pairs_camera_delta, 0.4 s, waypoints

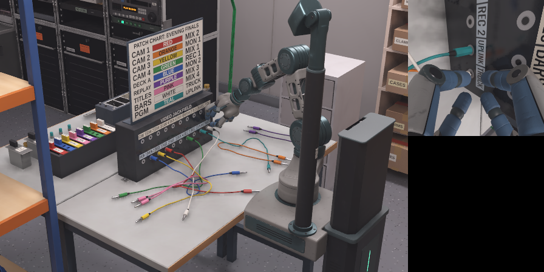R 39 -72 2585, -55 47 69, 2 -82 58, 27, tips 0 -23 157, 23 0 158, 0 23 157, -23 0 157. Base. Camera 2016, 0 -90 -43

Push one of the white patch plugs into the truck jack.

position x=-2 y=+25 z=+13 rotation rx=+0.2 ry=+0.0 rz=+0.2 grip=-1 thumb thumb_x=+0 thumb_y=-1 thumb_z=+0 index index_x=+0 index_y=+0 index_z=+0 middle middle_x=+0 middle_y=+0 middle_z=+0 ring ring_x=-1 ring_y=+0 ring_z=+0 | base forward=+0 left=+0 turn_left=+0.0
